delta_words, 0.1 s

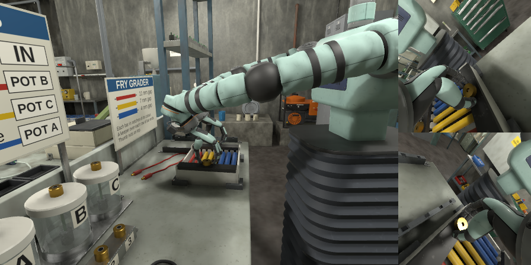R 57 271 855, 0 100 -2, 100 0 -1, 33, tips 12 16 105, 18 62 105, 3 62 105. L 16 273 654, 0 100 -1, -100 0 7, 33, tips 12 -17 104, 17 -63 105, 3 -62 105. Base. Camera 1229, -1 26 97, 100 4 0

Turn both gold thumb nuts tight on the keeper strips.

R left 1 up 1 away 1 tipaway 1 ccw 28 close 1t501501500m500500500 L right 1 near 2 ccw 27 open 1t500500500i500500500m500500500 B500500500
